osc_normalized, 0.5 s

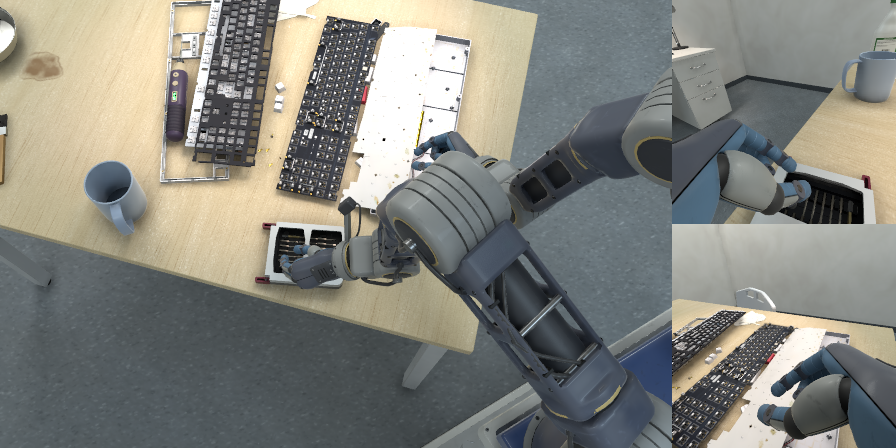R 719 66 157, 48 61 -63, 76 -64 -4, 5, tips 13 26 104, 13 51 106, 5 37 62, -9 34 55. L 700 330 72, 68 11 -73, 16 -99 0, 5, tips 13 -26 105, 13 -52 106, 5 -37 62, -8 -34 55. Camera 337 449 1120, 33 -19 -92, -49 -87 0

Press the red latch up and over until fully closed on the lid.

[-0.124, 0.437, -0.308, -0.138, 0.031, 0.004, 0.87, 0.000, 0.000, 0.000, 0.000, 0.000, 0.000, 0.000, 0.000, 0.000, 0.000, 0.000, 0.000, 0.227, 0.203, -0.021, 0.000, 0.016, -0.549, 0.87, 0.000, 0.000, 0.000, 0.000, 0.000, 0.000, 0.000, 0.000, 0.000, 0.000, 0.000, 0.000]
